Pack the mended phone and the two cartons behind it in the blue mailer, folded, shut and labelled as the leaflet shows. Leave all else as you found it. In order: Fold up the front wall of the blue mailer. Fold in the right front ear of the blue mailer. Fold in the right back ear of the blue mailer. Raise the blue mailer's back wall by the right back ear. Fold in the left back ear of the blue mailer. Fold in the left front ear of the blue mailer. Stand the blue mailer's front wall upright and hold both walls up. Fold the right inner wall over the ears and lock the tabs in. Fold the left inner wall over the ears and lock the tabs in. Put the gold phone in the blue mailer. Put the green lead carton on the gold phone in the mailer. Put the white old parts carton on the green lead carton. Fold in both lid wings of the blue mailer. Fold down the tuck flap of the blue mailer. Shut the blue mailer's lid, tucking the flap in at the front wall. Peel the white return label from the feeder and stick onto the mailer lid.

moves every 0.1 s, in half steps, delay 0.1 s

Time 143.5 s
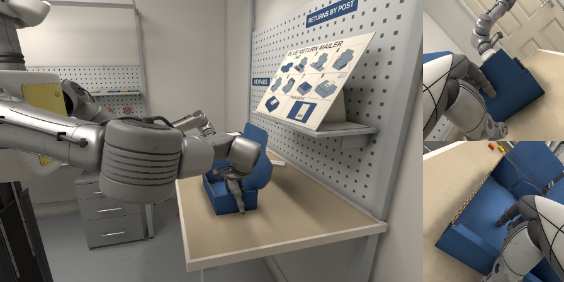C516 R519601415510599498480504598069t509492633i517609635m507547580r489543571e475525323 L505587476522580444485559579029t513482634i517422635m507453580r489457571e408573526

L506498476489500498500r500500501
Ri501489503 L507496474491500498500i500495500m500500501
Rt500502501 L507494472491502498500i500496500
Rt500502501 L506496470492502500500i500496500
L506496468
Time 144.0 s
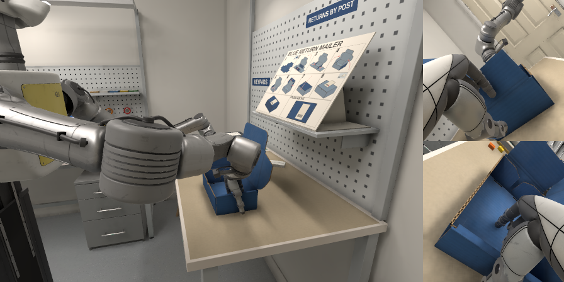C516 R519601415510599497480505598068t509494633i517608636m507547580r489543571e475525323 L507586468522574437487566574028t514480634i517420635m507453581r489457572e410575522

L508496466500500500500i499496501
Ri501490502 L507496464
L509500462504500501500
Ri501491502 L507504464511498502500i499490501
L507506472524498506500i499492500
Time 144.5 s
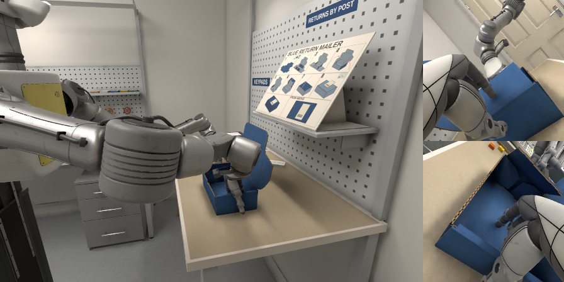C516 R519601415510599497480505598068t509494633i516608635m507547580r489543571e475525323 L508585461522576440486564576029t514480634i516418636m507453581r489457572e412576519

L503506483534496509500i500495500
L504504487541496510500i500498500
L502506487538496509500i500501500
L502506489530498508500i500502500
L501506494524498506500i501503500
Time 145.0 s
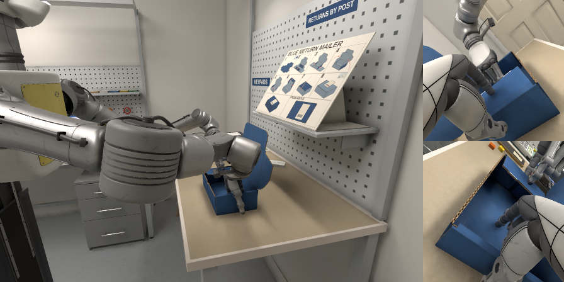C516 R519601415510599497480505598067t509494634i516608635m507547580r489543571e475525323 L509587458517593466480537591031t514480634i515414636m507453581r489457572e417569522

L501504496519498504500i501503500
L501504496520498506500i501504500
L501506496522498506500i501504500
L501506496522498506500i501504500
L501506496521498504500i500504500
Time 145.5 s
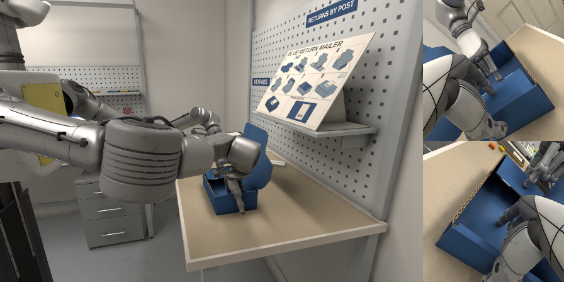C516 R519601415510599497480505598067t509494634i516608635m507547580r489543571e475525323 L509588458513598484477519595029t514480634i516417636m507453581r489457572e422564522

L501504496521498504500
L501506496520498506500
L502508498520498506500
L501510496522498506500
L501506496519500504500
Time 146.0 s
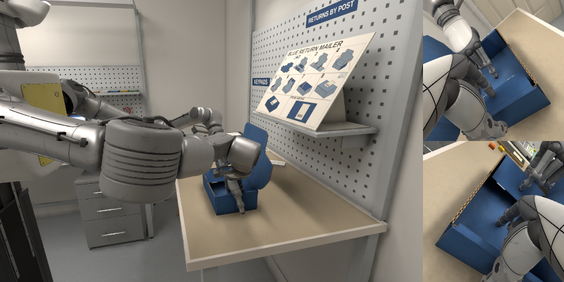C516 R519601415510599497480505598067t509494634i516608635m507547580r489543571e475525323 L509589457508600502474500597028t514480634i516420636m507453581r489457572e427560520

hold
hold
hold
Li500500499
hold
hold
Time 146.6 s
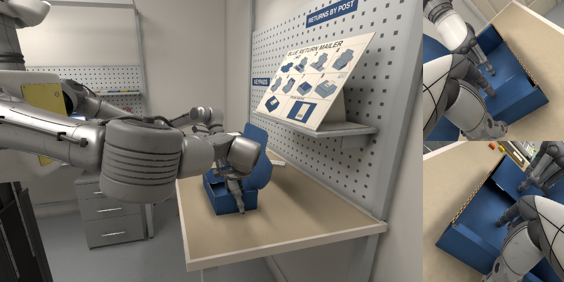C516 R519601415510599497480505598067t509494634i516608635m507547580r489543571e475525323 L509590457507600507475495597028t514480634i516419635m507453581r489457572e428559519

hold
L501504504t500499500i500499501
Ri502490502 L501508506502500502500t500496500i500502501
L501512506502502502500t501495500i500504501
L501512506502504502500t501495500i501500500
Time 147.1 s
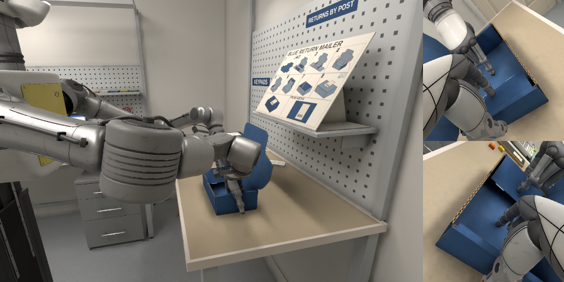C516 R519600415510599497480505598067t509494634i516608635m507547580r489543571e475525323 L509590457507599507475495597026t514478634i516419636m507453581r489457572e428559519

L501512506502504502500t501495500i500499500
Ri501489502 L499512506502504500500t501496500
L499512506502504500500t501496500
Ri501488503 L500512508502504500500t501496500
L500510508500504500500t501496500
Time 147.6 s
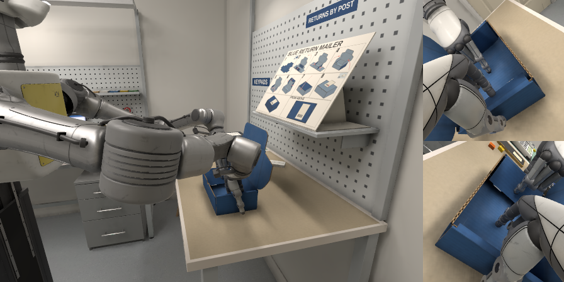C516 R519601415510599497480505598067t509494634i516609635m507547580r489543571e475525323 L509593458507599509478493597019t515471634i516418636m507453581r489457572e428559519

L497510507498504500500t500496500
Ri501490502 L499508506498504500500
L499508506496504501500t500497500
L499506506496502499500t500497500
Ri502490502 L499508506496502499500t500496500
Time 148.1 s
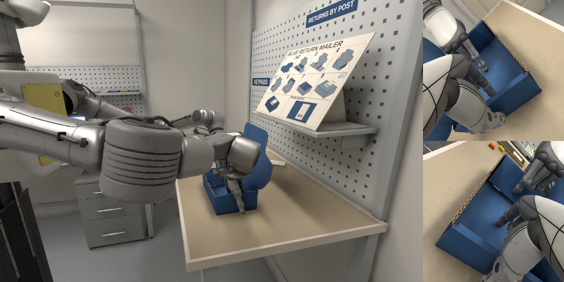C516 R519601415510599497480505598067t509494634i516609635m507547580r489543571e475525323 L509594459507600506482496598015t516466634i516417636m507453580r489457572e427559520

L499508506496502499500
L499508506496502501500t500496500
Ri502489503 L499510506496502501500t500494498i501509499m500501499r500500499
Lt500494498m500501498r500499498
L499508506498500500500t500493497i501510498m500501497r500500497
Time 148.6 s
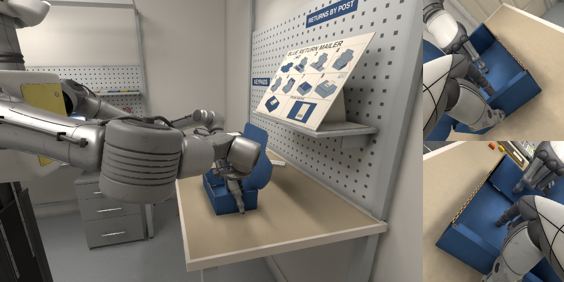C516 R519601415510599497480505598067t509494634i516609635m507547580r489543571e475525323 L509594459509600503484499599012t516463634i516419636m507452580r489457571e427560520

L499508506t501491497i501509498r500500497
Ri501490502 Lt501490497i501509499m500501498r500500498
Ri501491502 Lt501490497i501509499m500500498r500499498
Lt500490497i501509499
Lt500489497i501510498
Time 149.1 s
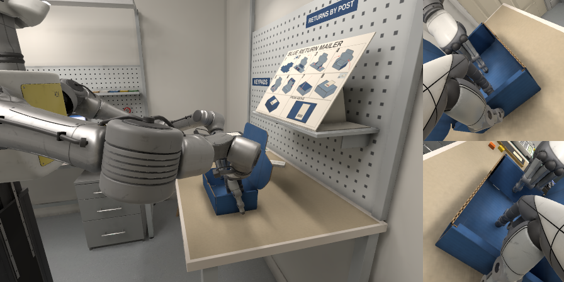C516 R519601415510599497480505598067t509494634i516608635m507547580r489543571e475525323 L509595460509600502483499599006t517460633i517424635m507452575r489456567e426560520

L498506500t500488496i501511498m500501499r500500499
Ri501492502 Lt501486495i501511497
Lt501485495i501512497m500500499r500500499
Lt501484495i502513497r500500499
Lt501483494i502514497m500500499
L500506500494500501500t501482493i502515496r500499499
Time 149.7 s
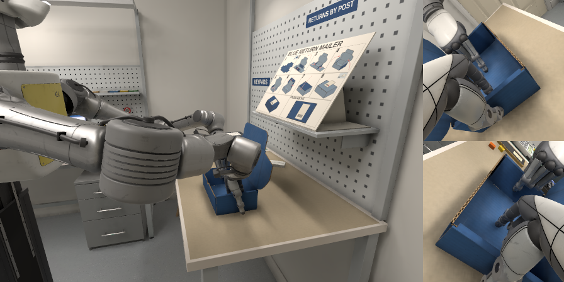C516 R519601415510599497480505598067t509494634i516609635m507547580r489543571e475525323 L509595460509600502483499599003t517458633i517426635m507453573r489456565e426560520

L500506500487502498500t501482493i502517496m500500499r500499499
L498506502483502497500t501481492i502518495
Ri501493501 L498506502483502497500t501480492m500500499r500500499
L498506500483502497500t502479491i503520494
L500504500481502498500t501479491i503521493m500500499r500500499
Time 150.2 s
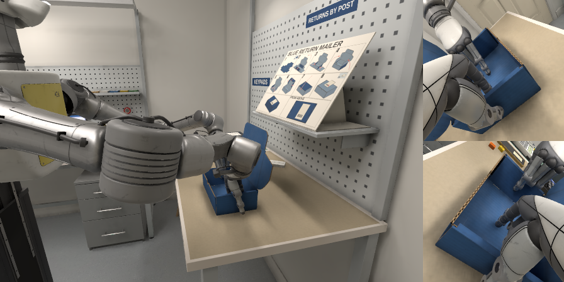C516 R519601415510599497480505598067t509494634i516609635m507547580r489543571e475525323 L509595460511599489485513598002t517457633i517427635m507453572r489455564e423563521

L500504500481502498500t501478490i503522492
Ri501491502 L500504500481502498500t501477490i503523492r500500499
Ri501490503 L500504498487500498500t502476490i504524492m500499499
Ri502489503 Lt502475489i504525491r500499499
L499504496t502475488m500500499
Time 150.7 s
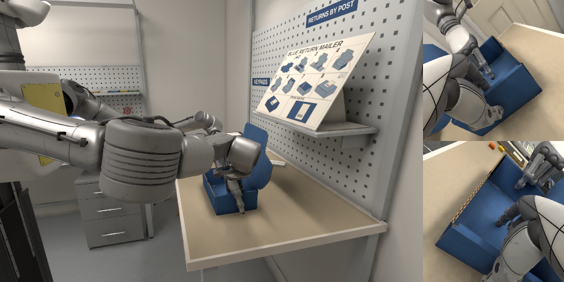C516 R519601415510599497480505598067t509494634i516608635m507547580r489543571e475525323 L509595461512597479485523596001t518456633i517427635m507452570r489454563e421565522

Lt502474488i504527490m500500499r500499499
L499504494502500502500t502473487i504528489m500500499
L499504494509500502500t502472487i504529489m500500499
L500504492515500503500t502471486i505530488m500500499r500500499
L500504492515500503500t502471485
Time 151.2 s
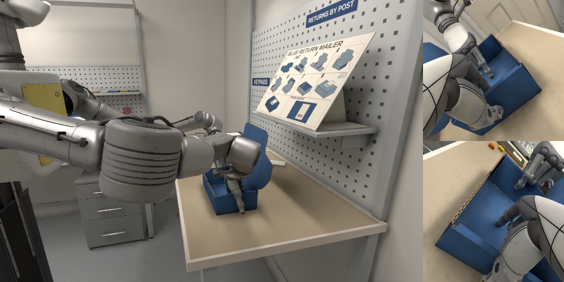C516 R519600415510599497480505598067t509494634i517608635m507547580r489543571e475525323 L509595461511598486485515598001t518457633i518427635m507452569r489454561e422564522

L500504492515498503500t503470485
L499504494517498503500t502470485m500500499
L499506494517500503500t502470485
L499506494517500503500t503470484
L499506496513500504500t503469484
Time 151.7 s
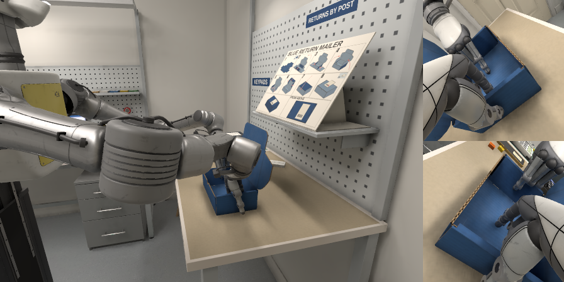C516 R519601415510599497480505598067t509494634i517608635m507547580r489543571e475525323 L509595460509600499483503599002t517457633i518428634m507452568r489454561e425561521

Lt503469484
Ri501489502 Lt503468484i503528489
Lt503468484
Lt503468484
Lt503468483
L498508498496502501500t503468483
Ri501488503 L498508500487502498500t503468483
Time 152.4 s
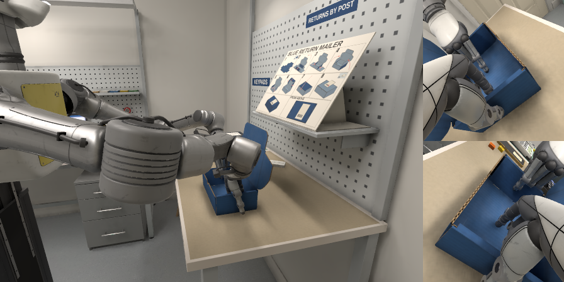C516 R519601415510599497480505598067t509494634i516608635m507547580r489543571e475525323 L509595460509600500483501599002t517458633i518428634m507452568r489454561e426560521

L498508502481502498500t504468483
Ri501489502 L498506502479504496500t504468483
Ri501490502 L498506502479504496500t503469484
L498506500477504496500t503470485
L498506500477502496500t503470485
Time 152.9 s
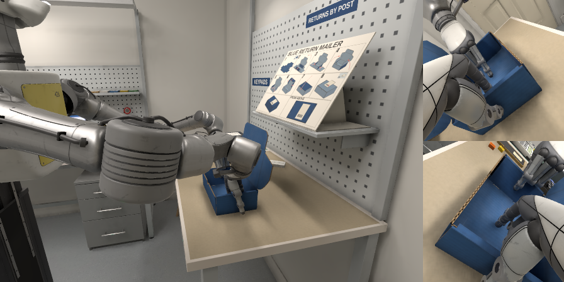C516 R519601415510599497480505598067t509494634i516608635m507547580r489543571e475525323 L509595461512598482485520597000t518456633i518428634m507452568r489454561e421565522

L498506498477502496500t503470485
L498506498481502498500t503471485
L499504496t503471486
Lt503472486
L499504494t503472486
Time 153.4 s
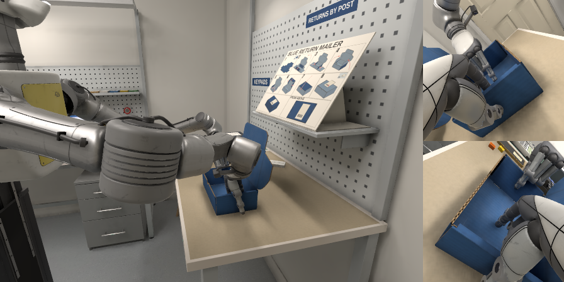C516 R519601415510599497480505598067t509494634i516608635m507547580r489543571e475525323 L509595461514595471486531594000t518456632i518429634m507451568r489454561e419567522

L499504494502502502500t503472486
L498504492511500502500t503472486
L500504490517500505500t503471485
L500504490519500504500t503471485
L500504490521498504500t503471485
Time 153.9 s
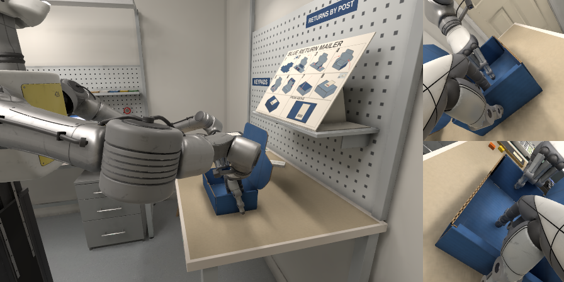C516 R519601415510599497480505598067t509494634i516608635m507547580r489543571e475525323 L509595461512598482485520597000t518456632i518429634m507452567r489454561e421565522

L500504490523498504500t503471486
L500504490524498506500t504470485
L500504492522500506500t504470485
L499506494517500505500t504469484
L499506496511500502500t504469484i503525490
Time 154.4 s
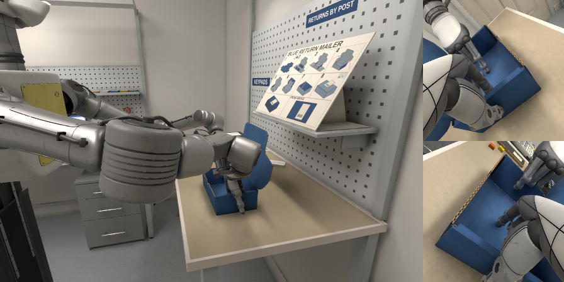C516 R519601415510599497480505598067t509494634i516608635m507547580r489543571e475525323 L509595460509600500483501599000t517457633i518430634m507452567r489454561e426560521

Ri502489502 Lt505468484
Lt505468484
Lt505468484
Ri501488503 Lt504470485i503524491
L500512498t504474488i502520493
L500518498t504477490i502517495
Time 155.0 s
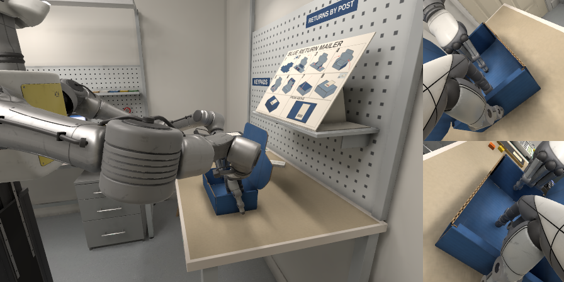C516 R519601415510599497480505598067t509494634i516608635m507547580r489543571e475525323 L509595460509600502483500599000t517458633i517431633m507452567r489454561e426560520

Ri502490502 L500524498t503478491i502515496
L500528498t503479491i502513496
L500532498t502480492i502515496
L500536498t502481492i502514496
L499536496t501481493
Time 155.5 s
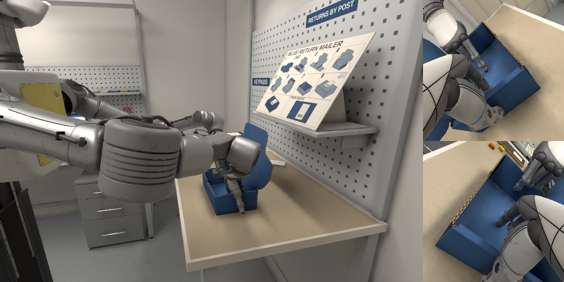C516 R518600415510599497480505598067t509494634i516608635m507547580r489543571e475525323 L509595460509600501483500599001t517458633i517431633m507451566r489454561e426560520

L499538496t501481493i502513497m500500501
L500538498t502481492
L500538498t502480492i502512497
Lt502480492
Lt502480492i502511497
Lt502480493
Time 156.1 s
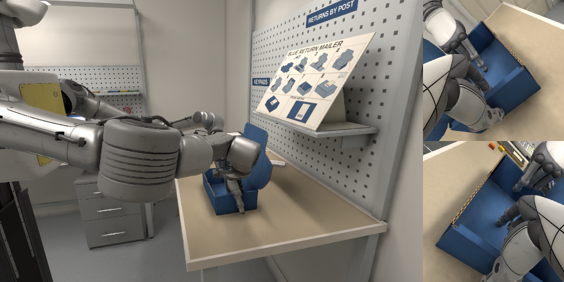C516 R518600415510599497480505598068t509494634i516608635m507547580r489543571e475525323 L509596460510600502483500599003t517461633i517432633m507451564r489454561e426561520

Ri503489503 Lt502481494i502509498
L500536498t501485495i501506499r499500499
L499538496t501487496i501503500
Ri503490502 L501538494t501489497i500502501
L500538492t501489497i500500501
Ri503491502 Lt501489497
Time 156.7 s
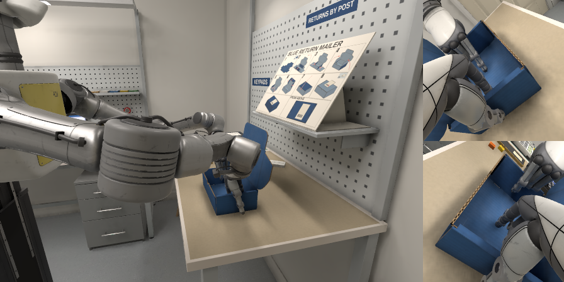C516 R519600415510599497480505598067t509494634i516608635m507547580r489543571e475525323 L509597459510600502483499599006t516464635i517432634m507452562r488454560e427561519

Lt501489497i500499500
Ri503490502 Lt501488497i500498500
Lt501488497
Ri503489503 Lt502488497m500500506r500500501
Lt502488497i500499500m500499506
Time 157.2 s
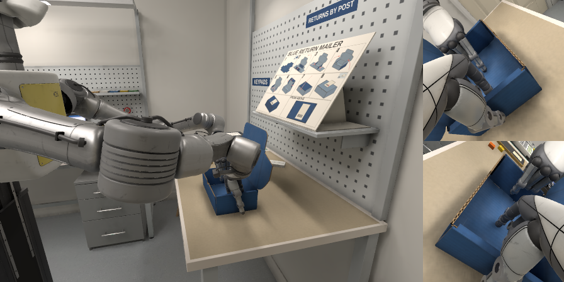C516 R519600415510599497481505598068t509494634i517609635m507547580r489543571e475525323 L509597458510599503483498599009t516466635i517430634m507452562r488454560e427561519

L496526503t501492498m500500507r501501503
L495520507t500500499i499497501m500501512r501502506
Ri502490502 L498518509t499506499i499497501m500502516r500502508
Lt499507499i499497501m500501513r500502507
Ri502491502 L497516507t499506500m500500513r500501505
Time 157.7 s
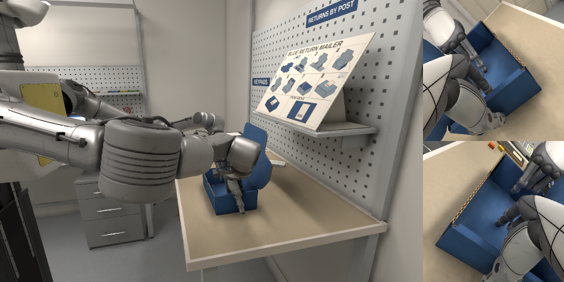C516 R519601415510599497481505598067t509494634i516609635m507547580r489543571e475525323 L509596459510600503483499599014t515470634i516427635m507454567r489456569e427561519

L497512507m499500513
Ri502490502 L497506507t500501500m499499514
L499502504m499499513
Ri502489502 Lm500498512
Ri502488503 L500508500m500497512
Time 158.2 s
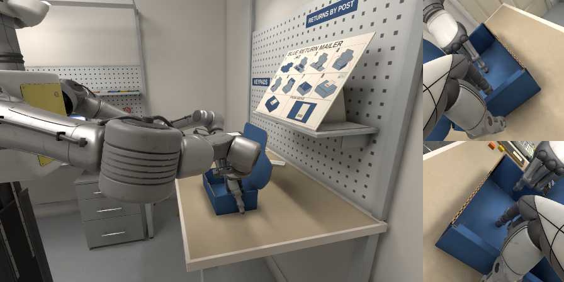C516 R519600415510599497480505598067t509494634i517609635m507547580r489543571e475525323 L509594460509600502483499599017t515473634i516425635m507455576r489457572e426560520

Ri502489503 Lm500497513
L500512500m499495513
Lm499494512
Lt500499500i500502500m499496506
Ri502490502 Lt501496500i500505500m500498501
